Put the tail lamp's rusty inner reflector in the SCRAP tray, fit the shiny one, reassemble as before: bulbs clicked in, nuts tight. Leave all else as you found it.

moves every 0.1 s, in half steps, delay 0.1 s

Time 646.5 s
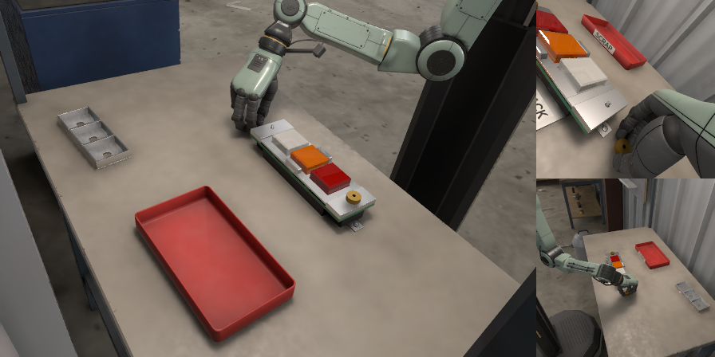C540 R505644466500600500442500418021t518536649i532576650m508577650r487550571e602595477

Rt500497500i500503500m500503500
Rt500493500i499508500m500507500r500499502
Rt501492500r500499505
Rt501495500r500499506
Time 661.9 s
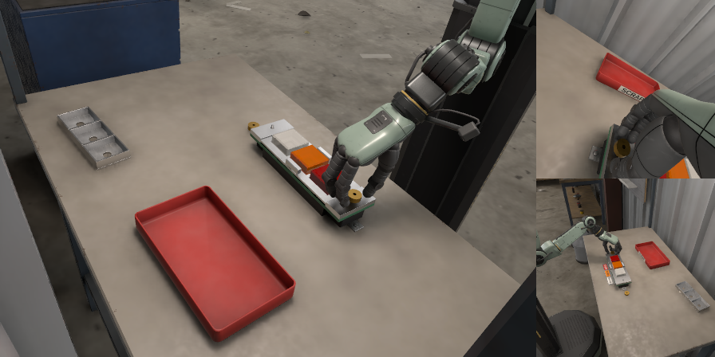C540 R553631398500600500405500470035t520529649i531583650m508583650r487548580e625596481

R500500500500518500500
hold
hold
Rt500501500i500498500m500499500
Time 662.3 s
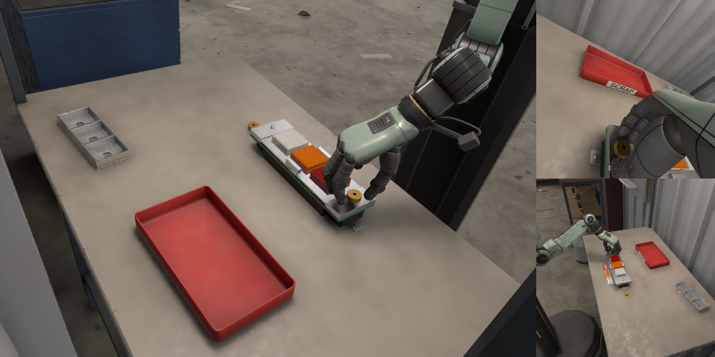C540 R553631398500600500401500485035t520529649i531583650m508583650r487548580e623597479

Rt500504500i500495500m500496500
Rt500505500i500493500m500495500
Rt500505500i500493500m500495500
Rt500505500i500494500m500495500
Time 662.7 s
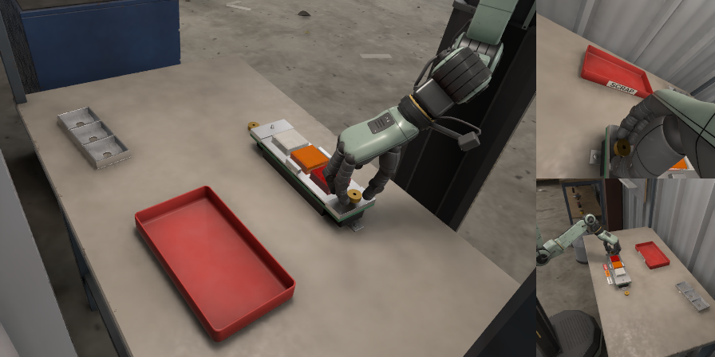C540 R553631398500600500401500485026t520533649i531578650m508579650r487548580e623597479

Rt500504500m500495500
Rt500501499i500497499m500499499
Rt500508498i499494498m500497498r500500498
Rt501515496i498491497m500494497r500500496
R500498500500488500500t501513496i499492497m500495498
R500498500500470500500t501513496i499491497m500495498r500500496
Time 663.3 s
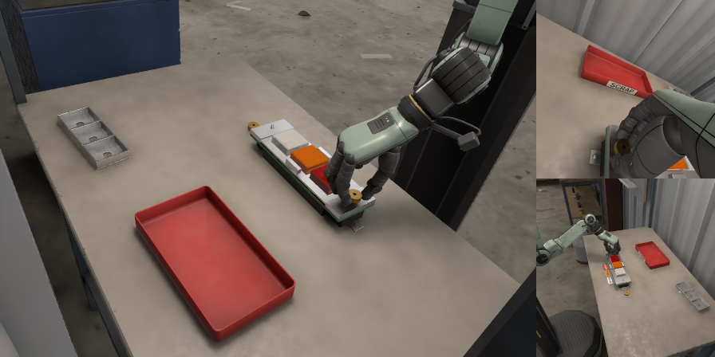C540 R553631398500600500401500485019t520536649i531574650m508575649r487548578e623597479

R500498500500456500500r500500497
R500498500500448500500t501514496m500494498r500500497
R500498500500444500500t501516496i498491498m500493498r500501497
R500498500500444500500t502519495i498489497m500492497r500501497
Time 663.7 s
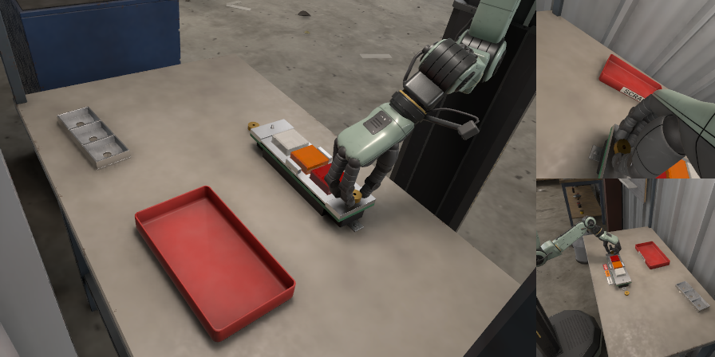C540 R553631398500600500410500456019t520536648i532574650m508575649r487548573e627596482

R500498500498444500500r500501497
R500500500498442500500r500501497
R500500500500442500500m499492497
R500500500500442500500
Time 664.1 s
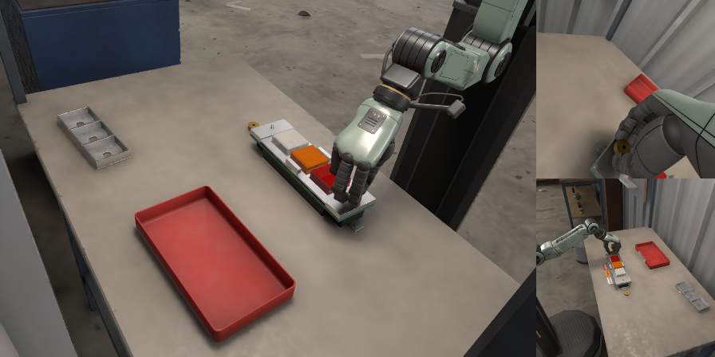C540 R553631398500600500437500422018t519536648i531573650m509575649r487550569e629596481

R498500500500438500500r500502499
R498500500500436500500
R500500500500430500500
R500500500500424500500
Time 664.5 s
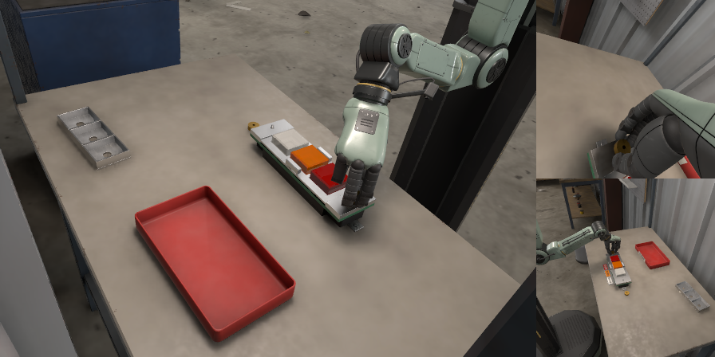C540 R553631398499600500485500401018t519536649i531573650m508574649r487552568e620597473

R498498500502432498500
R498498500502448498500
R500498500500470498500
R500496500
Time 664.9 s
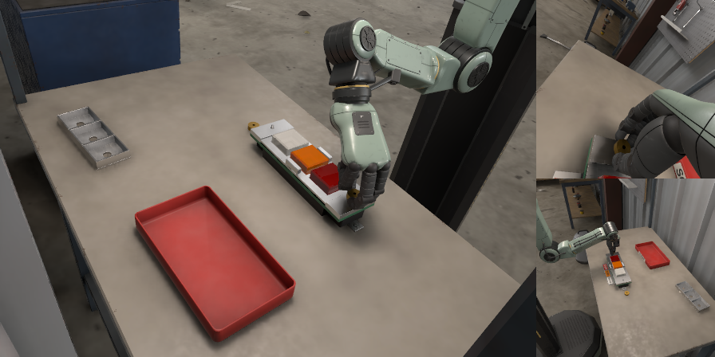C540 R552631398500600500527500404018t519536649i531573650m508574649r487552568e611596468

R500496500502498500500
hold
hold
R500492500
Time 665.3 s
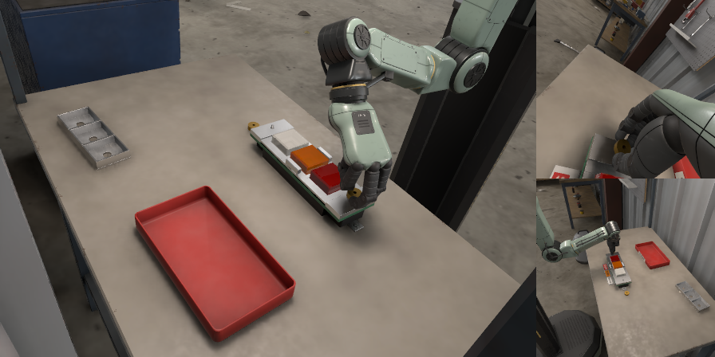C540 R552630398500600500532500405018t519536649i531573650m508574650r487552568e609596467

R502482498500504500500t503515496i498492497m500494498
R505476492500514500500t503512497i498493498m500496499
R509478489500524500500t503510497i498494498m500497499
R511488485500530500500t502509498
